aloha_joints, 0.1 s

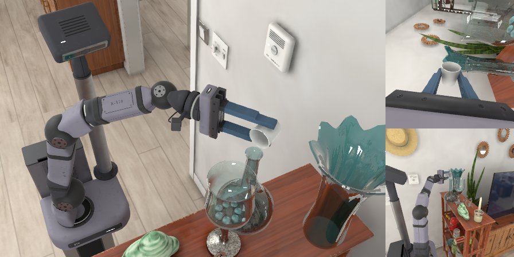R joints -65 3 70 -60 33 -32, 417 460 298, 80 60 0, -2 3 -100, 48. Torso joints 812. Camera 880 29 943, -61 32 -72, 45 90 1
[-1.132, 0.047, 1.213, -1.050, 0.572, -0.561, 0.38, 0.812]

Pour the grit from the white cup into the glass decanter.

[-1.145, 0.076, 1.156, -0.980, 0.621, -0.773, 0.27, 0.812]
